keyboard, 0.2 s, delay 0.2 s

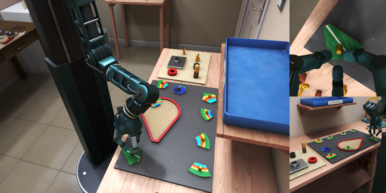R -92 661 465, 0 98 -21, 100 -2 -9, 21, tips 0 -19 152, 17 10 152, -16 9 152. Base. Camera 723, -4 66 75, 100 6 0

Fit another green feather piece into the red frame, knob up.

> f8 w1 x1
